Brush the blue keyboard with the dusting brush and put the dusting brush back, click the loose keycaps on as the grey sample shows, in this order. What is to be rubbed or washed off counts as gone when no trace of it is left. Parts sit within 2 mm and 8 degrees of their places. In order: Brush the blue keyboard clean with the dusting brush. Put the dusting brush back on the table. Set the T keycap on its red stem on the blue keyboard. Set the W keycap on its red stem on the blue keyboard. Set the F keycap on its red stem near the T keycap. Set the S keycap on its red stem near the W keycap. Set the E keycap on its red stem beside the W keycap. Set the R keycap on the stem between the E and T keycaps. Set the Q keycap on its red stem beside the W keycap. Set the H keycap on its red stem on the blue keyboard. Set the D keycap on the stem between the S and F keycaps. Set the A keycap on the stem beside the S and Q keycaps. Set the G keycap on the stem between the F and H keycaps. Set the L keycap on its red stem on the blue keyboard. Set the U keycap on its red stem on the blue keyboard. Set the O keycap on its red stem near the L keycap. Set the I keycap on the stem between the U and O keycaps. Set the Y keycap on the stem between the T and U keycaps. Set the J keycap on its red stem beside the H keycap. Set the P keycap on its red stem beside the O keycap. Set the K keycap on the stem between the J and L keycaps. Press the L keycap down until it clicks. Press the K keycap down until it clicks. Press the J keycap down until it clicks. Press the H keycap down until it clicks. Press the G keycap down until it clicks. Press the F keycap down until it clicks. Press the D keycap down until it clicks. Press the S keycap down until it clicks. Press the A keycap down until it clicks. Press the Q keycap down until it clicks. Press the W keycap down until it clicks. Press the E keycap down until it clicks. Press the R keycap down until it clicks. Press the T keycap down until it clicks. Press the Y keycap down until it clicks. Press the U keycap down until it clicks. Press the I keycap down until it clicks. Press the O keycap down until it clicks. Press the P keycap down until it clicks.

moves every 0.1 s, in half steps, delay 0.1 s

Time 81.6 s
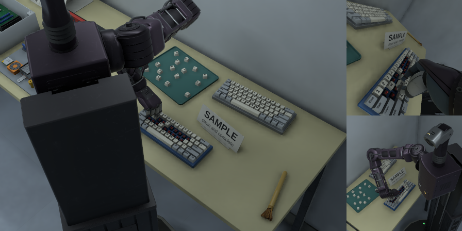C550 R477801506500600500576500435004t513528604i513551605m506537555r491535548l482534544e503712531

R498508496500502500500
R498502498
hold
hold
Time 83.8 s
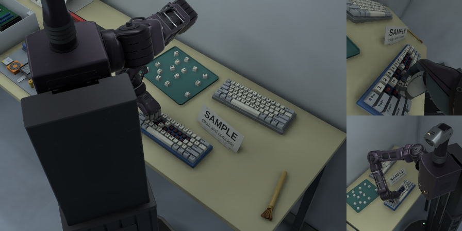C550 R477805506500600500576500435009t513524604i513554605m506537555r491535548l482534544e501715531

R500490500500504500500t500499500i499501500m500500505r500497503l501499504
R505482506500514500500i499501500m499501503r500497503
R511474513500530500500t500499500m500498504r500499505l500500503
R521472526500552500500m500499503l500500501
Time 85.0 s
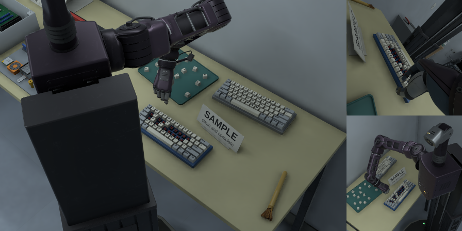C550 R492798524500600500461500408010t513523604i513556605m505536562r492534555l482534549e528704515

R541500548502598500500
R540498546502598500500
R538498547502598500500
R538498547500596500500
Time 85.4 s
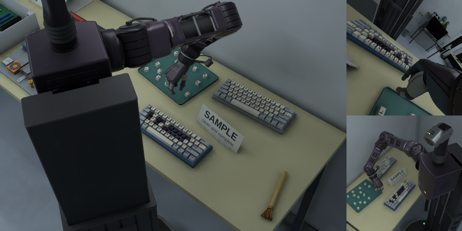C550 R499798532500600500416500446010t513523604i513556605m505536562r492534555l482534549e533703510

R538500547500596500500
R538500547502598500500
R538500547502598500500
R538500547500598500500
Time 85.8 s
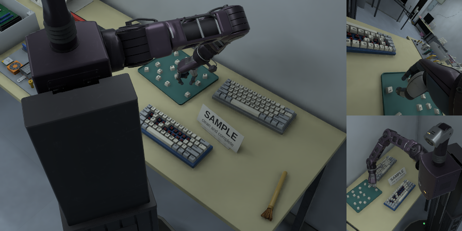C550 R509798543500600500402500519010t513523604i513556605m505536562r492534555l482534549e538700502

R537500547500598500500
R534498545502594500500
R530500537502582500500
R525500534502574500500
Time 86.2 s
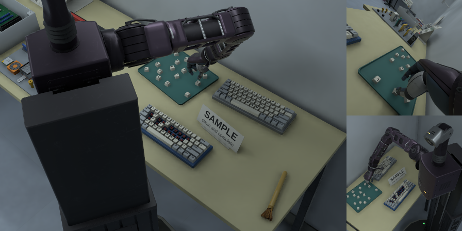C550 R516798552500600500429500570010t513523604i513556605m505536562r492534555l482534549e540700500

R521502530500564500500
R518504524498556500500
R516504525500550500500
R516504525502548500500
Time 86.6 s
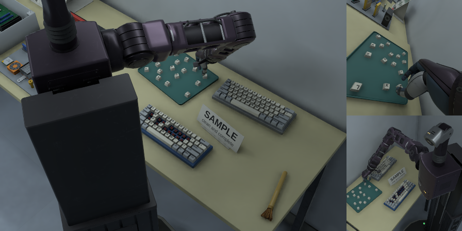C550 R521798558500600499467500594010t513523604i513556605m505536562r492534555l482534549e541702497

R516510525502548500500
R516516525500550500500
R512516519500538498500
R507512511500522498500
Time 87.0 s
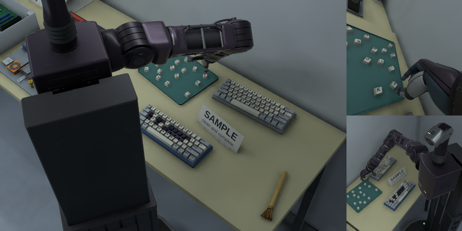C550 R526801563500600499504501600010t513523604i513556605m505536562r492534555l482534549e539709496

R500508504
hold
hold
hold
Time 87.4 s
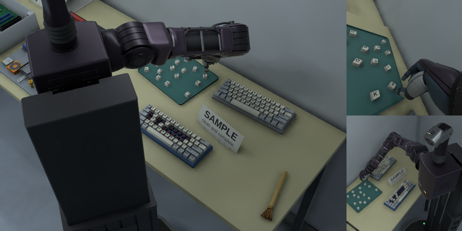C550 R526802564500600499510501599010t513523604i513556605m505536562r492534555l482534549e539710497

R496512498
R492524499
R492536499
R494536501502498500500
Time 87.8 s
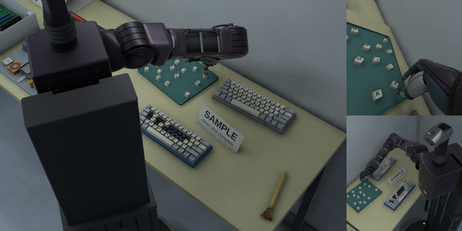C550 R525806564500600499510501600010t513523604i513556605m505536562r492534555l482534549e537714497

R496530498
R498520498
R498510498
hold
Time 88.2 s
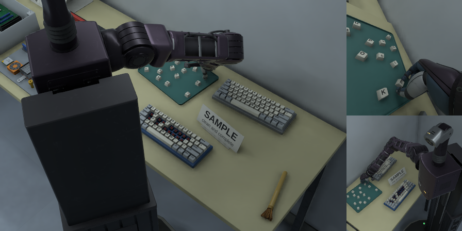C550 R525811564500600500509500600010t513523604i513556605m505536562r492534555l482534549e535718497

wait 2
Rt500504500i501496500l501499501
hold
Ri500496500
Rt500499500i499500500
